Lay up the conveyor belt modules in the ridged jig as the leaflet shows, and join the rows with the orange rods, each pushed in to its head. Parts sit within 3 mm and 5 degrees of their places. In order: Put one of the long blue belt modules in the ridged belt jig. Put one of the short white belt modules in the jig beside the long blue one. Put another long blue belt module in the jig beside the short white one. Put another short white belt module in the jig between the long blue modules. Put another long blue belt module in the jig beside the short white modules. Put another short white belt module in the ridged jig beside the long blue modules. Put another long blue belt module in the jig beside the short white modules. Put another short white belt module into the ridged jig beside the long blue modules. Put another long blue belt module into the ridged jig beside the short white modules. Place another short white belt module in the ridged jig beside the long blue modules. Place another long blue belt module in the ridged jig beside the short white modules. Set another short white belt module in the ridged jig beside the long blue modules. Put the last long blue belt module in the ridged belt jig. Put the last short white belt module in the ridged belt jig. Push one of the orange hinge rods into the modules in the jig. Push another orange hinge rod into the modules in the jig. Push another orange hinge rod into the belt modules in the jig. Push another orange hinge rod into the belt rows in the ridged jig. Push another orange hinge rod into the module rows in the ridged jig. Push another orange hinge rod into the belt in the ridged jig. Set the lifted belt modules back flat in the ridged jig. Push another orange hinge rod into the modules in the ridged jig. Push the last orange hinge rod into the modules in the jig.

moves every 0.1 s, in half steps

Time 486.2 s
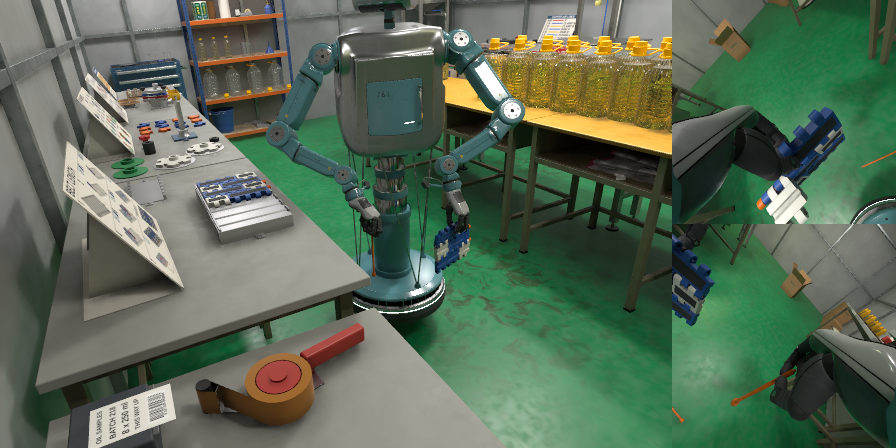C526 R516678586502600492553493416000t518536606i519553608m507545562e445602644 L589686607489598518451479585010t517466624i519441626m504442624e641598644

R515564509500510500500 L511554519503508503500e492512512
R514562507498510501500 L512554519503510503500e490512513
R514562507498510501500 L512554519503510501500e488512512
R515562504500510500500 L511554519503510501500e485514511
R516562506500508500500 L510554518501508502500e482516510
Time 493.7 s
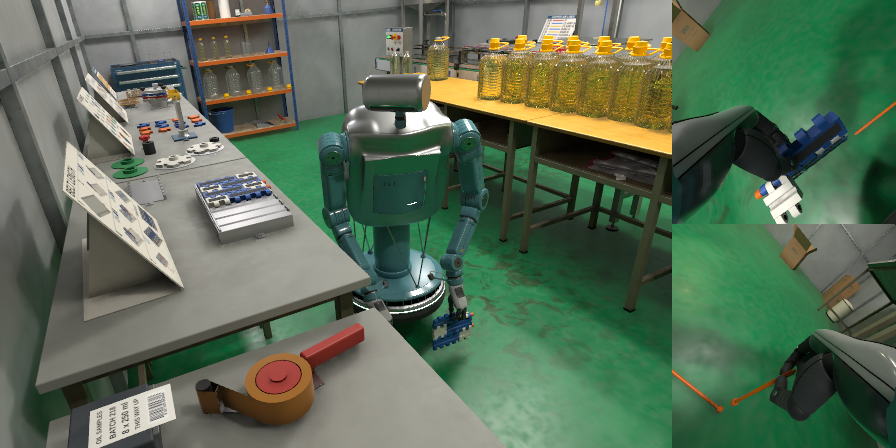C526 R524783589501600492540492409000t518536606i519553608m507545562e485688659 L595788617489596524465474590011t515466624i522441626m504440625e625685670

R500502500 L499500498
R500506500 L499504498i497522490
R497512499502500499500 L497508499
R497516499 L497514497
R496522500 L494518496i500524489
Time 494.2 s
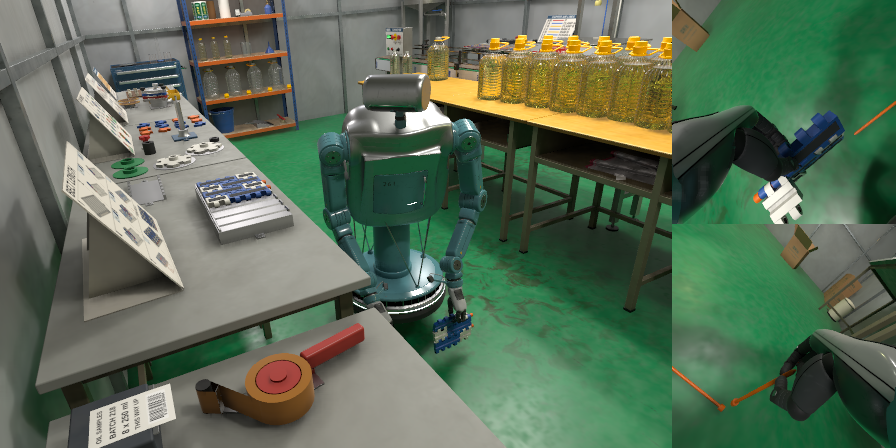C526 R523786589501600492540493408000t518536606i519553608m507545562e486688658 L594791617490596524465474590011t515467624i518441626m504441624e623686669

R497522499 L495520498
R497524499502502499500 L495520498
R498524501 L494520496
R497524499 L495522498i497522490
R497524499502500499500 L495522498499500503500
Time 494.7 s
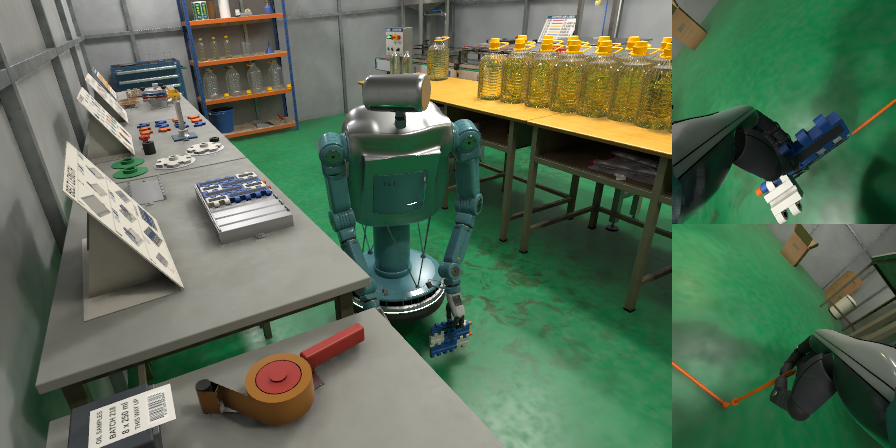C526 R523792589502600493539493408000t518536606i519553608m507545562e491689653 L593797617489596524465474590011t515467624i525442626m505440625e618688665

R497524499 L496520495
R496524502502500499500 L495520498t505468485i494519491
R498520501 L496516500
R497514499 L496512500
R500508500 L497508499
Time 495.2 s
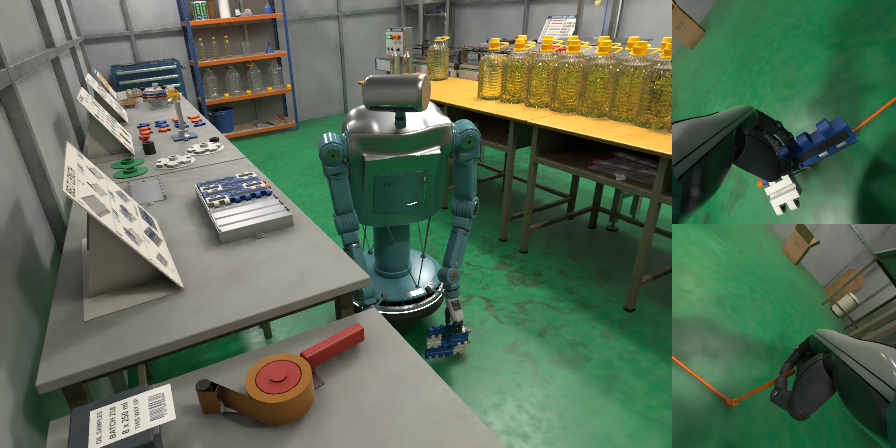C526 R522797589502600494539494408000t518536606i519553608m507545562e495689647 L592802616488596524465474590011t514467624i528444625m505439625e613689660

R500506500 L499504498t507467485m500513494
L499500498
hold
Lt508467485i492519491
hold
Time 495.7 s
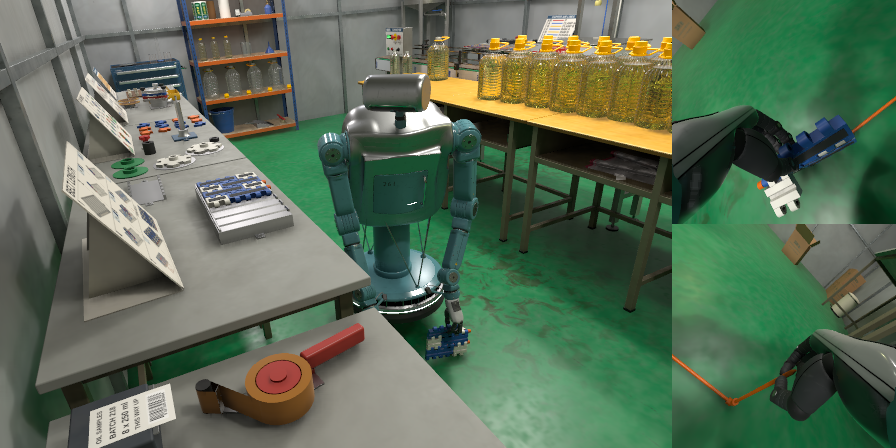C526 R522798589502600494539494408000t518536606i519553608m507545562e495689646 L591803616488596524465474590011t515467624i524443626m505440625e612689659

R500502500499500498500
Lt508467485i498523489m500510495
R500500500
Lt504467485m500506497
hold
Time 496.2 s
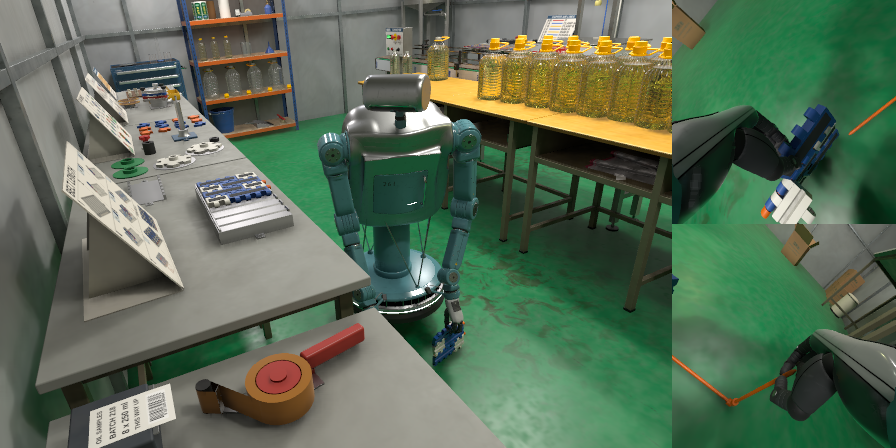C526 R522798589503600494539493408000t518536606i519553608m507545562e495690645 L591803616488596524465474590010t519467625i519441626m504444623e612689659

hold
Lt502467485
hold
hold
hold
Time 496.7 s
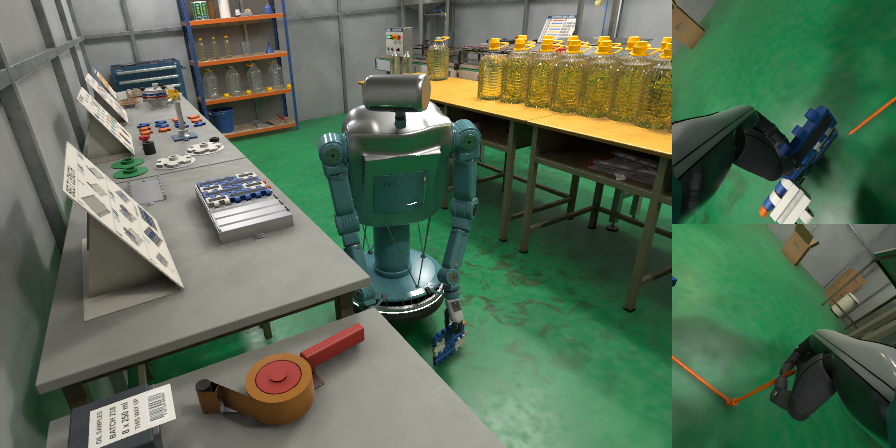C526 R522798589503600494539493408000t518536606i519553608m507545562e495690645 L591803616488596524465474590010t518467625i519441626m504444624e612689659

hold
Lt501467485i500525488
hold
hold
Li497523489
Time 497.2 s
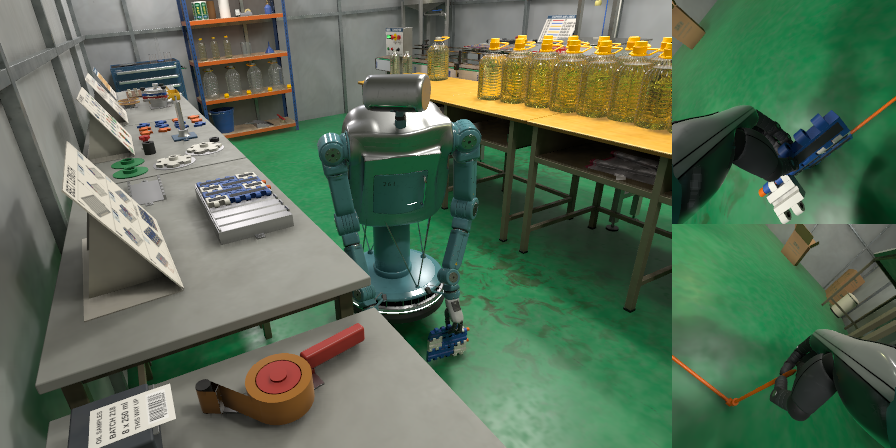C526 R522798589503600494539493408000t518536606i519553608m507545562e495690645 L591803616488596524465474590011t514467624i524442626m504440625e612689659

hold
hold
hold
Lt506468485i501525488
hold
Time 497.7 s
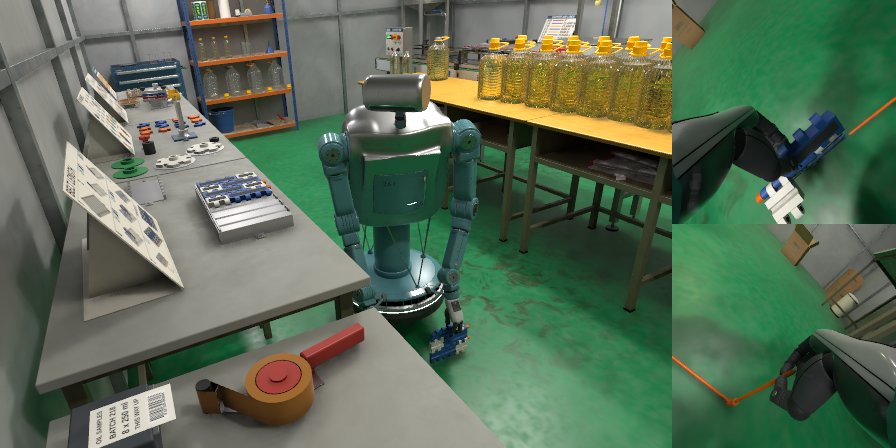C526 R522798589503600494539493408000t518536606i519553608m507545562e495690645 L591803616488596524465474590011t514467624i520441626m504441624e612689659

hold
Li498523489
hold
hold
hold
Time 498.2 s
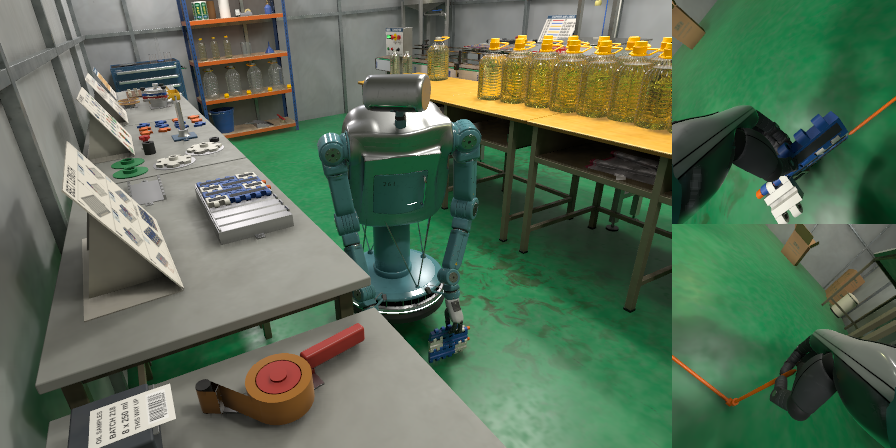C526 R522798589503600494539493408000t518536606i519553608m507545562e495690645 L591803616488596524465474590011t514467624i522442626m504441625e612689659

hold
hold
hold
Lt507468485m500510496
hold
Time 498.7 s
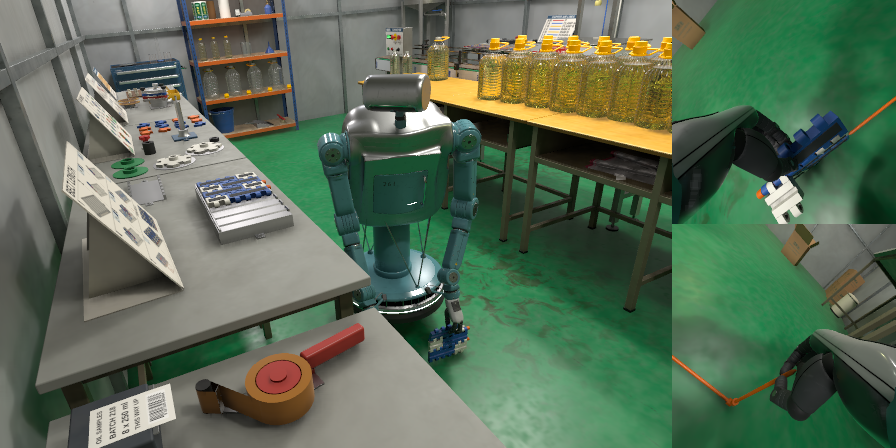C526 R522798589503600494539493408000t518536606i519553608m507545562e495690645 L591803616488596524465474590011t514467624i522442626m504441625e612689659

hold
hold
hold
hold
hold
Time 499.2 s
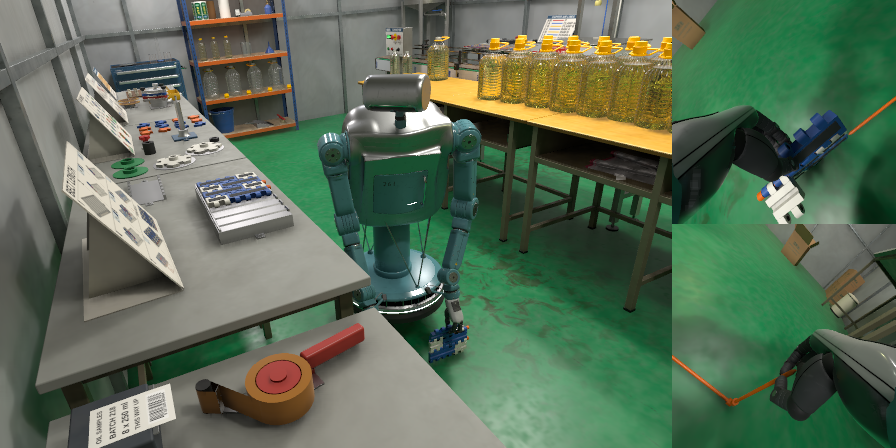C526 R522798589503600494539493408000t518536606i519553608m507545562e495690645 L591803616488596524465474590011t515467624i522442626m503441625e612689659

hold
hold
hold
hold
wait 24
Lt507467485i498524489m501509496
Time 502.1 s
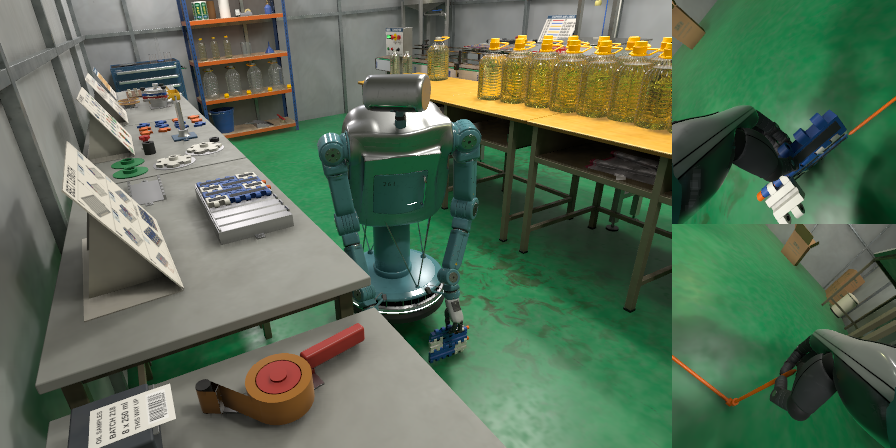C526 R522798589503600494539493408000t518536606i519553608m507545562e495690645 L591803616488596524465474590011t515467624i522442626m503441625e612689659

hold
hold
hold
hold
hold
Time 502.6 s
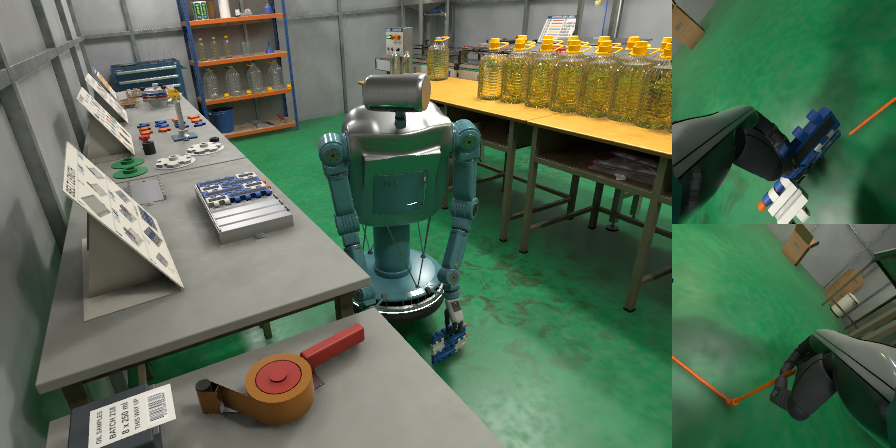C526 R522798589503600494539493408000t518536606i519553608m507545562e495690645 L591803616488596524465474590010t517467624i519441626m504442624e612689659

hold
hold
Lt504468485i500526488m501507497
hold
hold
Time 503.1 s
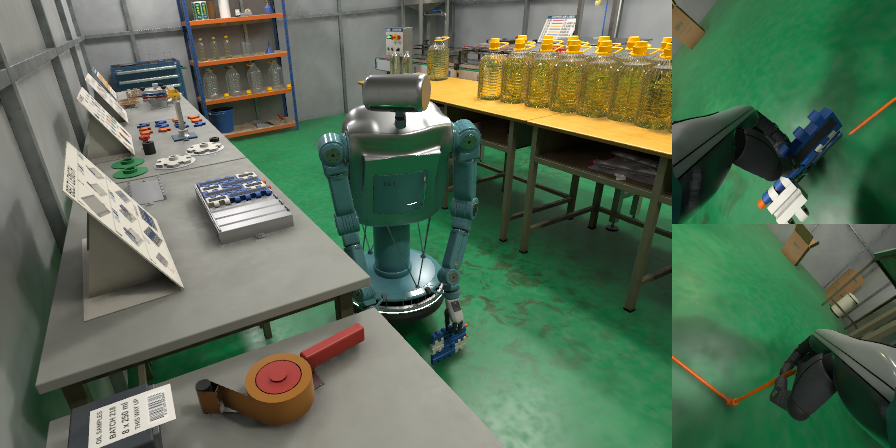C526 R522798589503600494539493408000t518536606i519553608m507545562e495690645 L591803616488596524465474590011t517467624i521441626m505442624e612689659

hold
hold
hold
hold
hold
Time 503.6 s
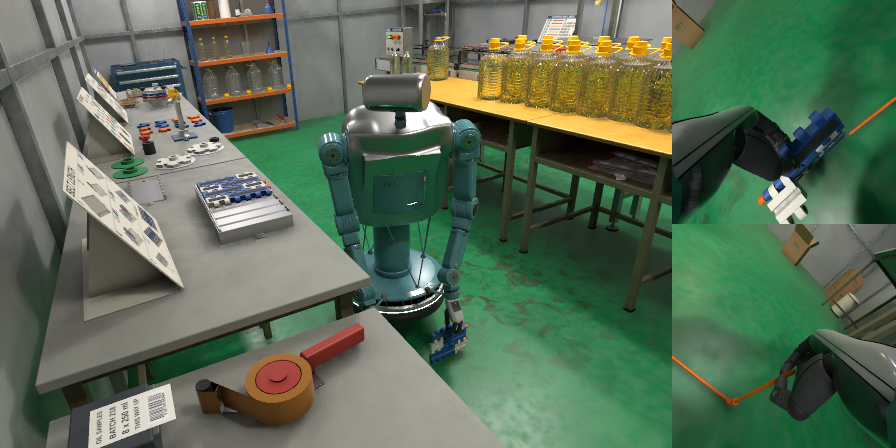C526 R522798589503600494539493408000t518536606i519553608m507545562e495690645 L591803616488596524465474590011t517467624i522441626m505442625e612689659

hold
L502500499
L504500500
L505500502
L506502504
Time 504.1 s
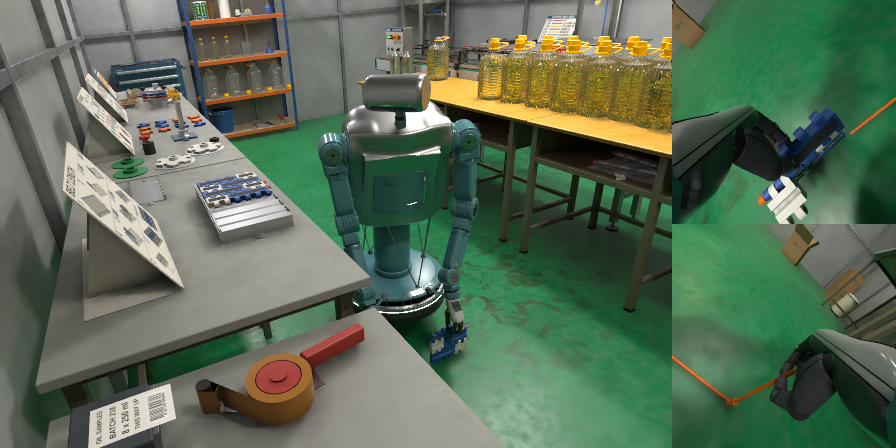C526 R522798589503600494539493408000t518536606i519553608m507545562e495690645 L592803616488596524465474590011t517467624i522441626m505442625e612689659

L508502503
L507502501
L507500501t503468485i498525488
L504500500
hold
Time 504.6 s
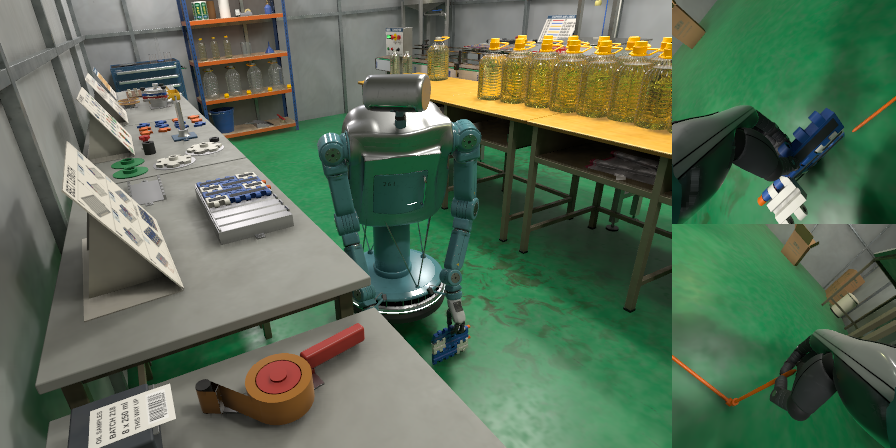C526 R522798589503600494539493408000t518536606i519553608m507545562e495690645 L594804617488596524465474590011t516467624i520441626m505442625e613689659

hold
hold
hold
hold
hold
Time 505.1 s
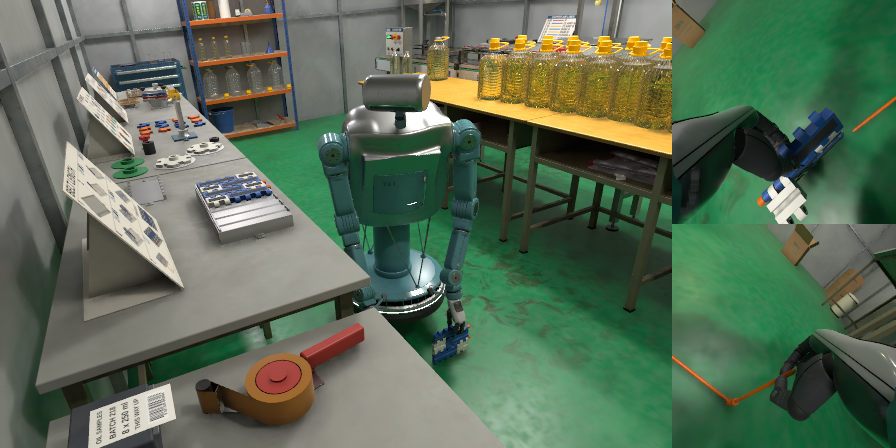C526 R522798589503600494539493408000t518536606i519553608m507545562e495690645 L594804617488596524465474590011t516467624i520441626m505442625e613689659

hold
hold
L500500500
hold
hold
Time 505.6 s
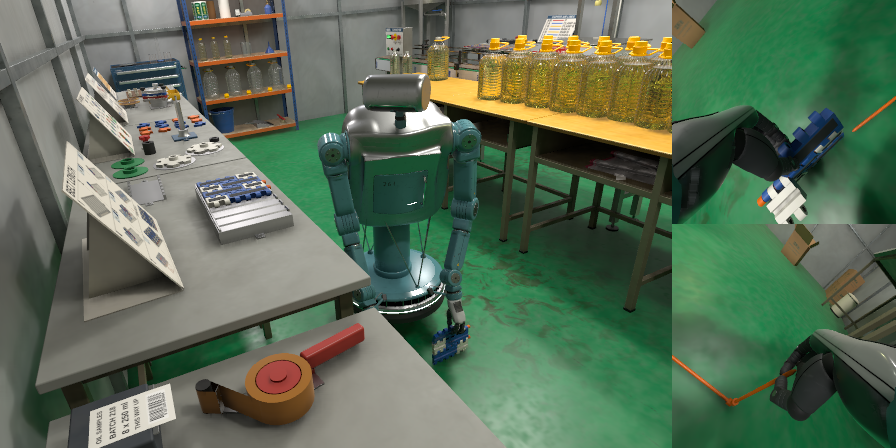C526 R522798589503600494539493408000t518536606i519553608m507545562e495690645 L594804617488596524465474590011t516467624i520441626m505442625e612689659

hold
hold
hold
L500500500
hold
L500500500
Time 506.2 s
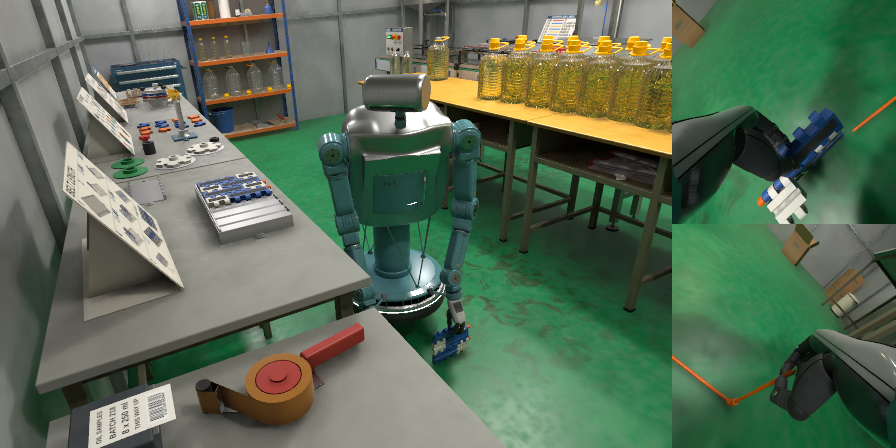C526 R522798589503600494539493408000t518536606i519553608m507545562e495690645 L594805617488596524465474590011t516467624i520441626m505442625e612690658

hold
hold
Rt500504497i500497499
hold
hold
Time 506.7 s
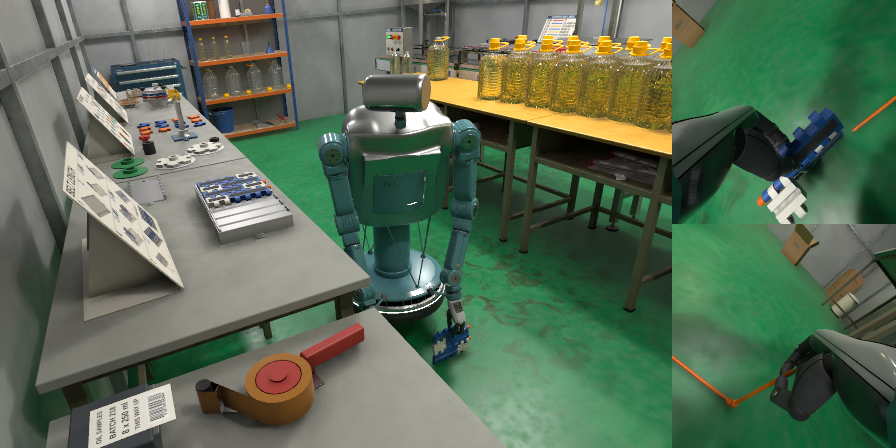C526 R522798589503600494539493408000t518536605i519553608m507545562e495690645 L594805617488596524465474590011t516467624i520441626m505442625e612690658

L503498501
hold
L508498503
L511500504
L513500505
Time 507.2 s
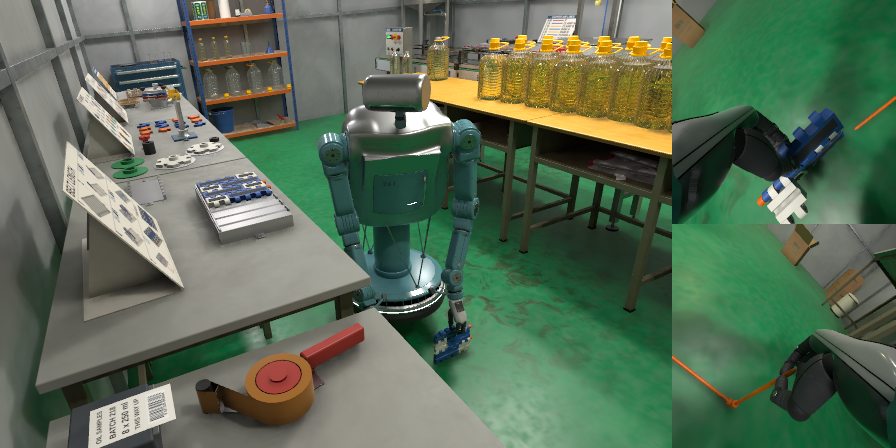C526 R522798589503600494539493408000t518536605i519553608m507545562e495690645 L596805617488596524465474590011t516467624i520441626m505442625e613689659

L513498505
L516498506t503468485
L516498506
L515498504
L511498504
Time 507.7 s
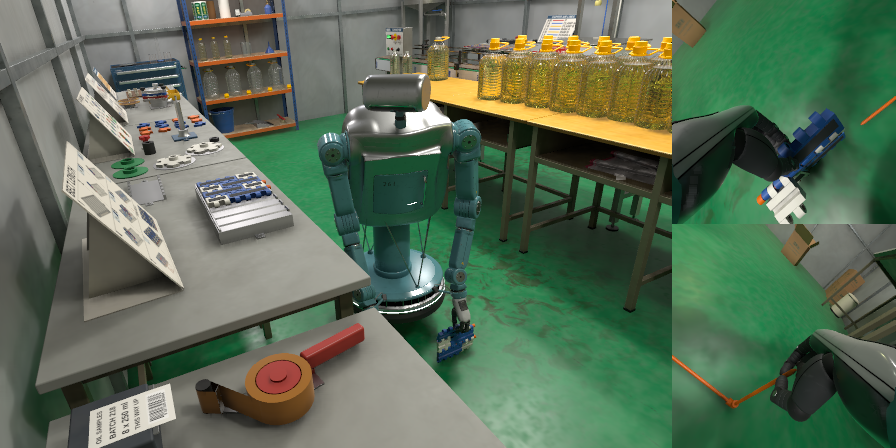C526 R522798589503600494539493408000t518536605i519553608m507545562e495690645 L600805619488596524465474590011t515467624i520441626m505441625e615689660

L507498501
L505498502
hold
hold
hold
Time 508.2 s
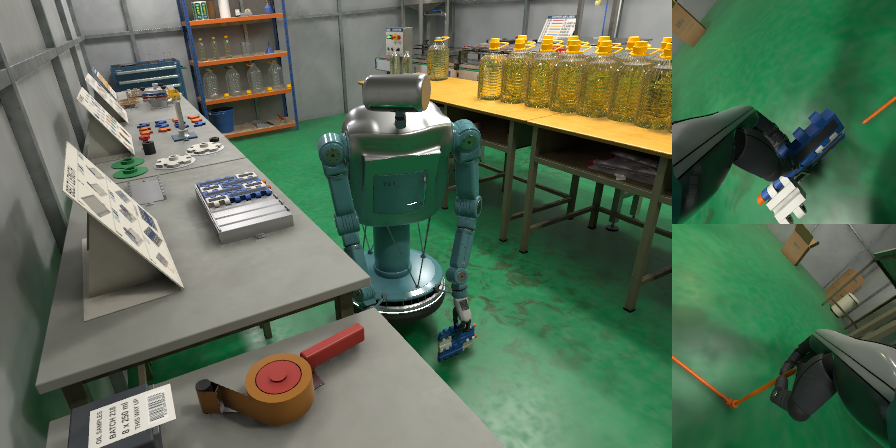C526 R522798589503600494539493408000t518536605i519553608m507545562e495690645 L600805619488596524465474590011t515467624i520441626m505441625e616689661

hold
L497498499
Rt501504499i501496498
L494498496
L489500496
L487500495
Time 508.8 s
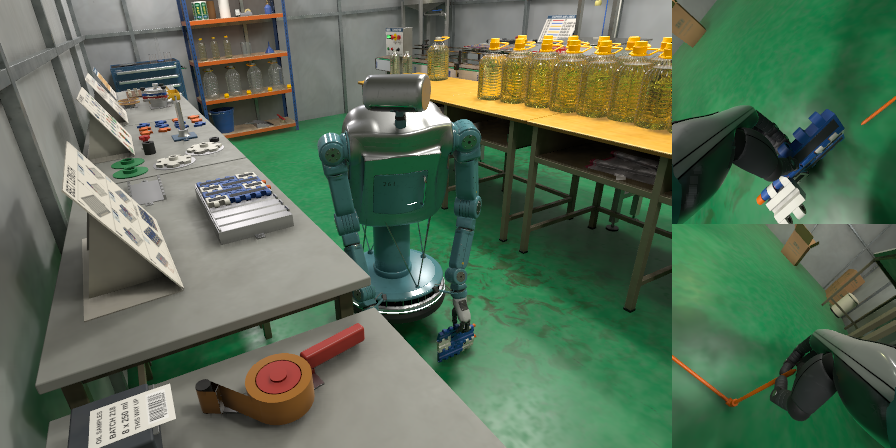C526 R522798589503600494539493408000t518536606i519553608m507545562e495690645 L599805619488596524465474590011t515467624i520441626m505441625e615689660

L486498493
L486498493
L484498494
L484498494
L484498494
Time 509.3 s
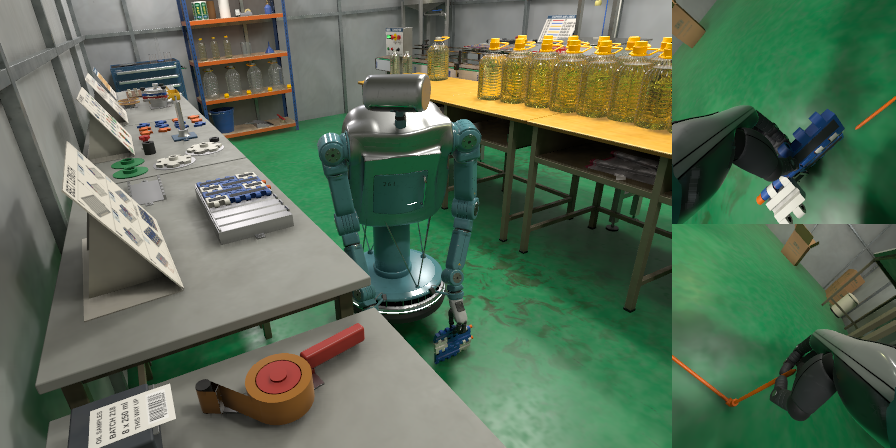C526 R522798589503600494539493408000t518536606i519553608m507545562e495690645 L595805617488596524465474590011t515467624i520441626m505441625e613689659

L487498495
L489498496
hold
L495498498
hold
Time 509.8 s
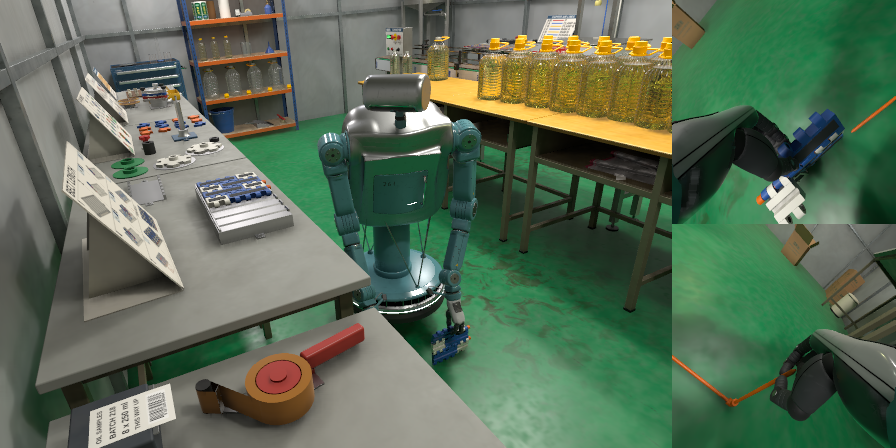C526 R522798589503600494539493408000t518536606i519553608m507545562e495690645 L593805616488596524465474590011t515467624i520441626m505441625e611690658

hold
hold
L503500501
L503500503500502500500
L508498503
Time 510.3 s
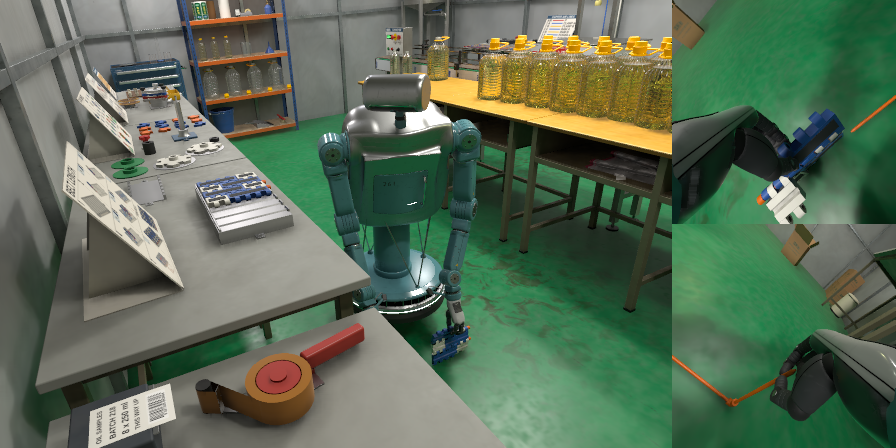C526 R522798589503600494539493408000t518536606i519553608m507545562e495690645 L593805617489596524466474590011t515467624i520441626m505441625e611690658

L509498505500504500500
L511498506500504500500
L514498507500504500500e519498503
L517500508500504500500e520498502
L516500506500504500500
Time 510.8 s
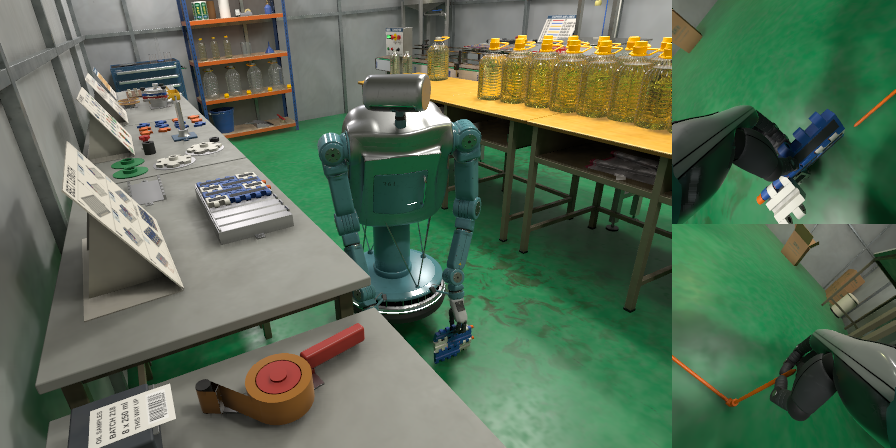C526 R522798589503600494539493408000t518536606i519553608m507545562e495689645 L597805618489597524469474591011t515467624i520441626m505441625e615689659

L514498507500504500500
L511498504500504500500
L508498503
hold
L503498501
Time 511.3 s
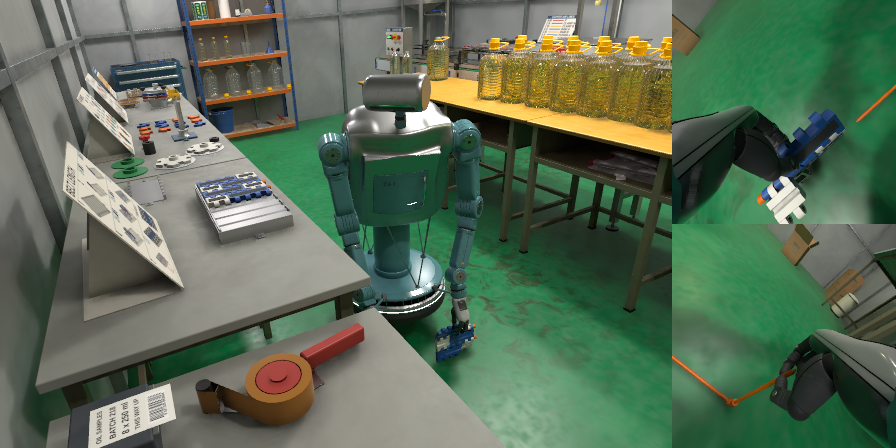C526 R522798589503600494539493408000t518536606i519553608m507545562e495690645 L599805619490597524471474592011t515467624i520441626m505441625e617689660

hold
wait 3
L497498499
L495498498
L491498495
L489498494
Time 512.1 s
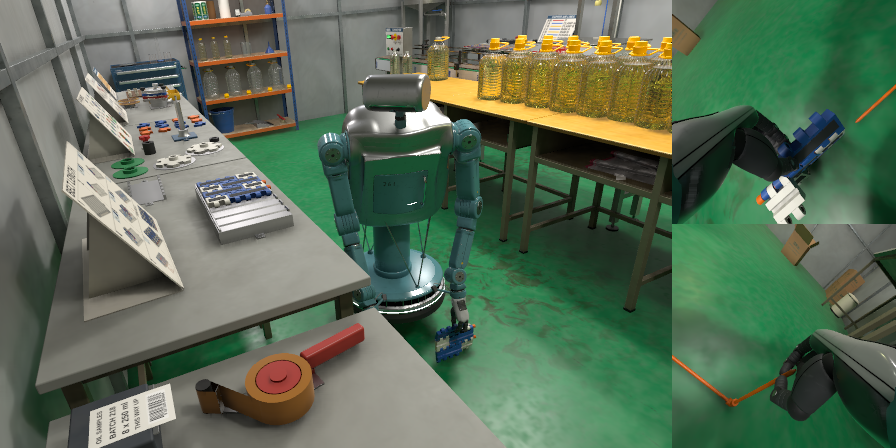C526 R522798589503600494539493408000t518536606i519553608m507545562e495690645 L598805619490597524471474592011t515467624i520441626m505441625e616689660

L487498495
L485500496
L484498494
L484498494
L487498495
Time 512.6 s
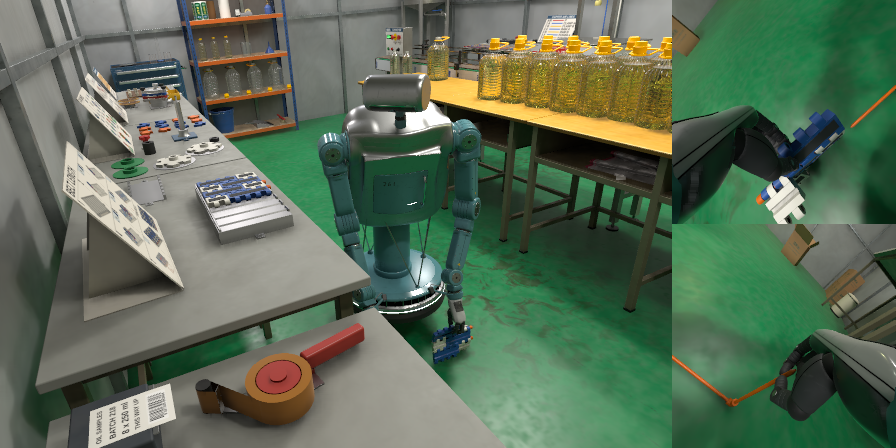C526 R522798589503600494539493408000t518536606i519553608m507545562e495690645 L594805617490597524471474592011t515467624i520441626m505441625e614689659

L489498496
L489498496
hold
L497498497
hold
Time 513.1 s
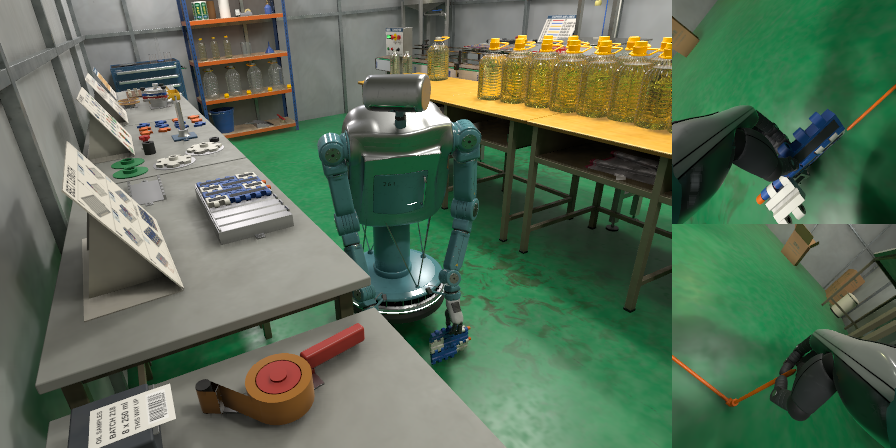C526 R522798589503600494539493408000t518536606i519553608m507545562e495690645 L592805617490597524471474592011t515467624i520441626m505441625e612690658

hold
hold
hold
R500502500t501503499i501495497
hold
R500502500
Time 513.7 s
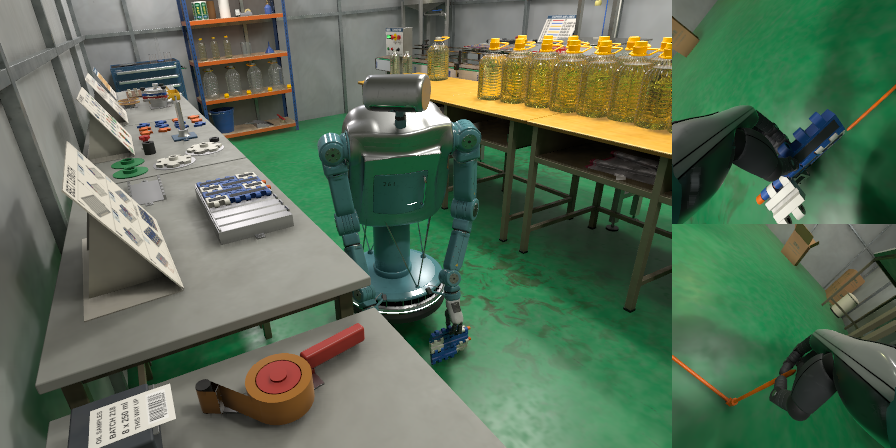C526 R522798589503600494539493408000t519536606i520553608m507545562e496690645 L592805617490597524471474592011t515467624i520441626m505441625e612690658

R498502501e493502494
R500502500497500499500e493502494
Re496502495
R499500498
hold
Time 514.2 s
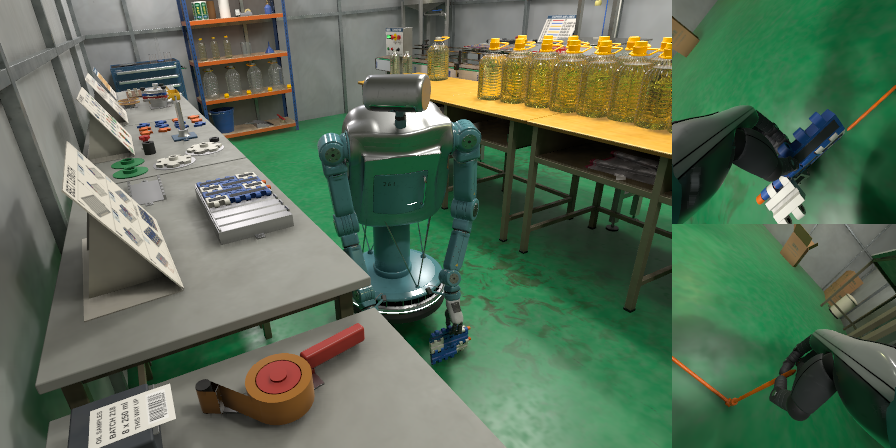C526 R522799589503600493538492408000t519536606i520553608m507545562e494690644 L592805617490597524471474592011t515467624i520441626m505441625e612690658

hold
hold
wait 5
R501502502
hold
hold
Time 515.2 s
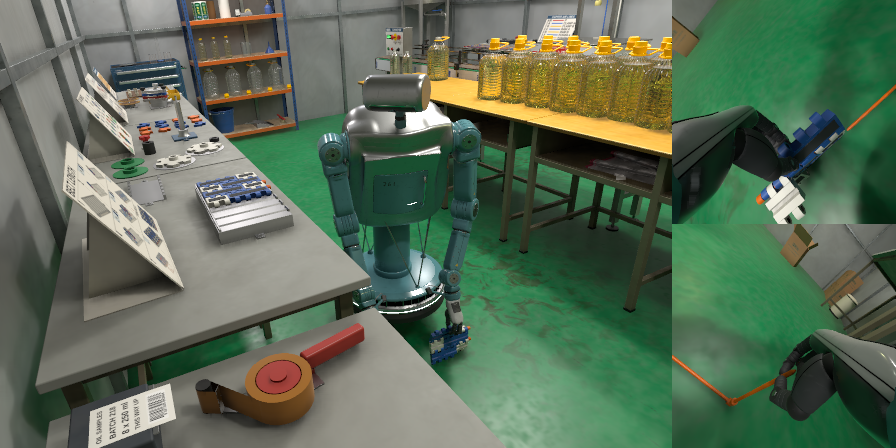C526 R522799589503600493539492408000t519536606i520553608m507545562e495690643 L592805617490597524471474592011t515467624i520441626m505441625e612690658

hold
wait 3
R500502500
hold
Lt505469486m499508496
hold
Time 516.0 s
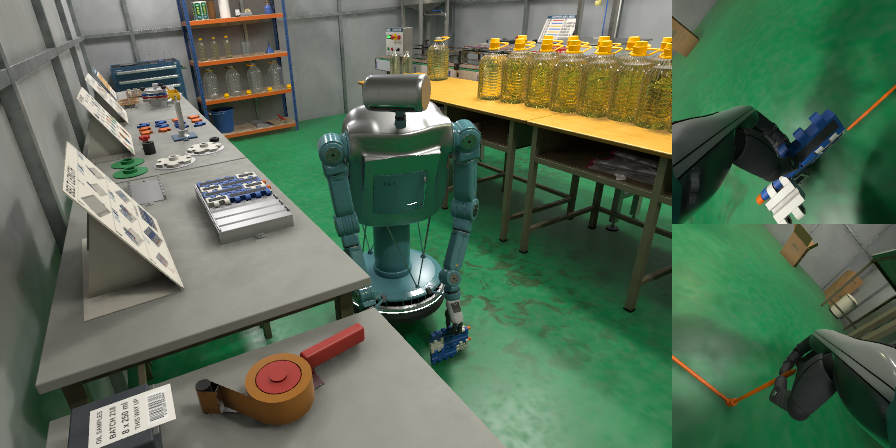C526 R522799589503600493539492408000t519536606i520553608m507545562e495690643 L592805617490597524471474592011t515467624i520441626m504441625e612690658

hold
Lm501507497
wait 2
R500502500
hold
R500502500
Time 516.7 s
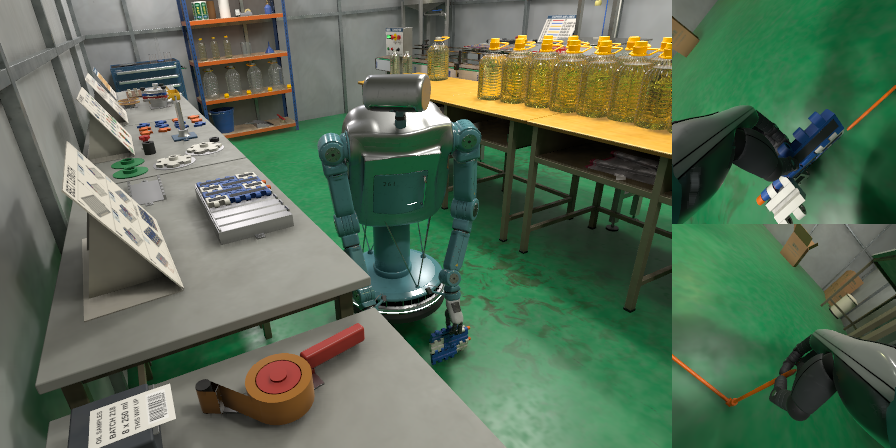C526 R522799589503600493538492408000t519536606i520553608m507545562e495690643 L592805617490597524471474592011t515467624i520441626m504441625e612690658

hold
hold
L498500501
L496500500
L494498501
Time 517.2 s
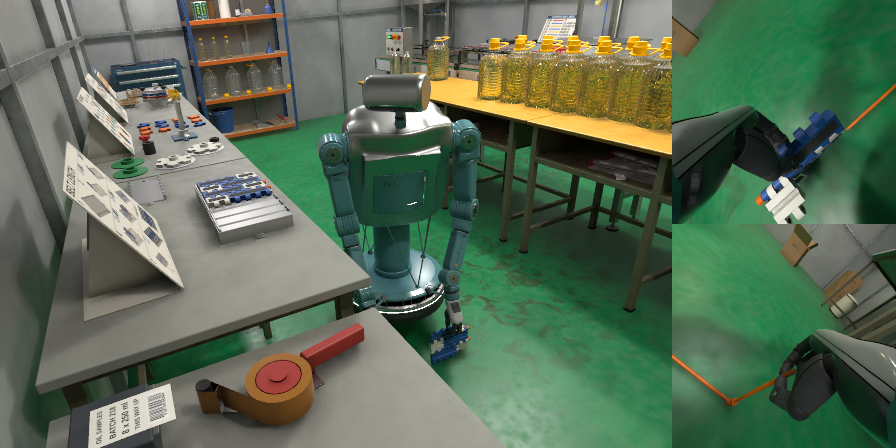C526 R522799589503600493538492408000t519536606i520553607m507545562e495690642 L592805617490597524471474592011t515467624i520441626m504441625e612690658

L491498500
L489498500
L491498500
L492498501
L492498501
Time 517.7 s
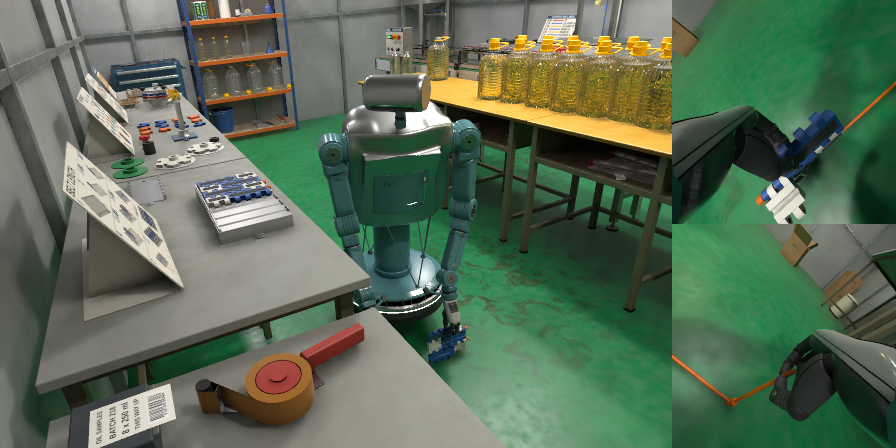C526 R522799589503600493538492408000t519536606i520553607m507545562e495690642 L589805617490597524471474592011t515467624i520441626m504441625e610690658

L492498501
hold
hold
hold
L498500501
hold
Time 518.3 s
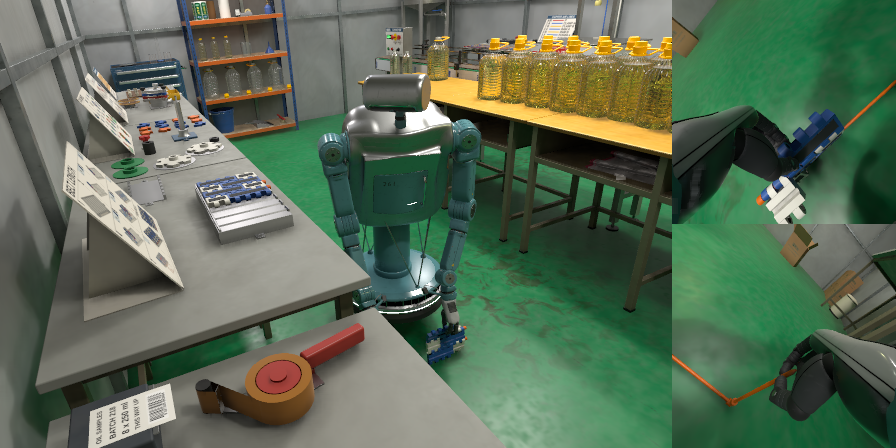C526 R522799589503600493538492408000t519536606i520553607m507545562e495690642 L588805617490597524471474592011t515467624i520441626m504441625e609690658

L496498500
L494498501t503469486m500507497
L492498501
hold
hold
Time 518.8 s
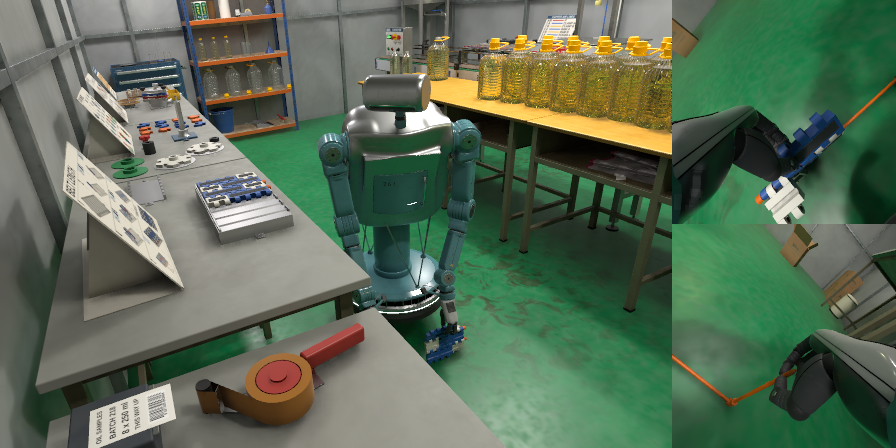C526 R522799589503600493538492408000t519536606i520553607m507545562e495690642 L587805617490597524471474592011t514467624i520441626m503441625e609690658

hold
hold
L497498499
L496498500
L495500498
L495500498
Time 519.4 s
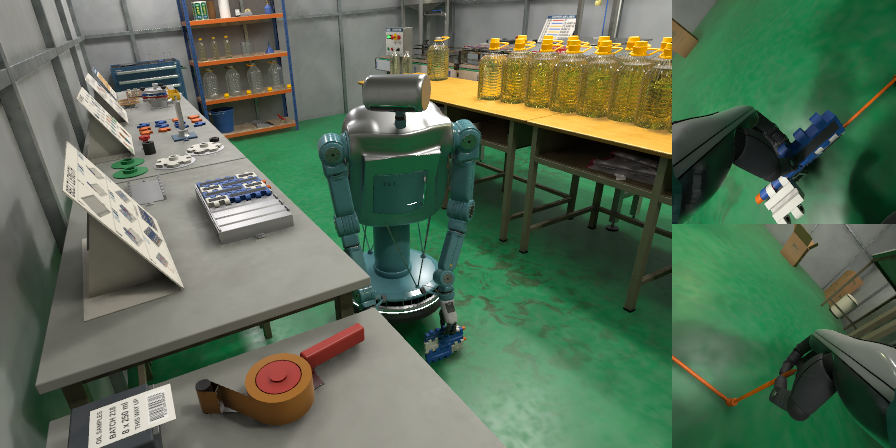C526 R522799589503600493538492408000t519536606i520553607m507545562e495690642 L586805617490597524471474592011t514467624i520441626m503441625e608690658

L494498496
L495498498
L495498498
L496498500
L497498499
